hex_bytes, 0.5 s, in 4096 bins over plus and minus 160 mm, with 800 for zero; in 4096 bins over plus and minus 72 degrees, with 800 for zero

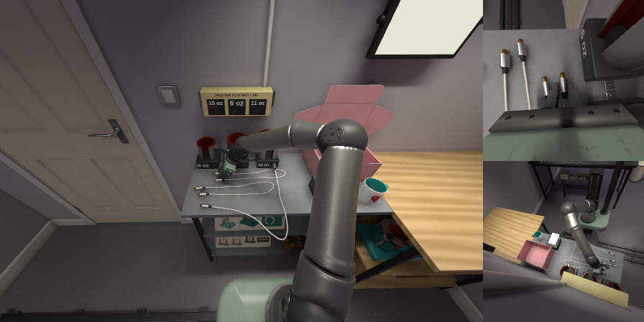R -107 593 552, -53 84 10, 0 -13 99, 17. Base. Head -1 43. Camera 1471, 0 68 73, 100 0 0

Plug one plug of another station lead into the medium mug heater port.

85280E5CC7427EA961FF1800800800800800
